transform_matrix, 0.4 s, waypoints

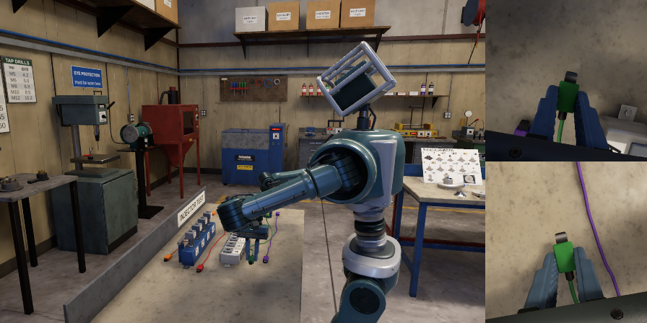R 488 -294 53, 8 -30 -95, -96 -27 0, 19. L 364 132 53, -6 21 -97, 96 29 0, 19. Base. Camera -111 1092 628, 46 -86 -20, -88 -47 0
right matrix: 0.259 -0.962 0.081 0.488 -0.913 -0.271 -0.304 -0.294 0.314 0.004 -0.949 0.053; gripper: 0.019
left matrix: -0.281 0.957 -0.063 0.364 0.933 0.288 0.213 0.132 0.223 0.001 -0.975 0.053; gripper: 0.019
base: 0.000 0.000 0.000

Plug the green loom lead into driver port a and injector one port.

right matrix: 0.289 -0.957 -0.038 0.487 -0.953 -0.291 0.080 -0.178 -0.087 0.013 -0.996 0.092; gripper: 0.000
left matrix: -0.303 0.952 0.042 0.424 0.943 0.306 -0.130 0.139 -0.136 0.000 -0.991 0.114; gripper: 0.000
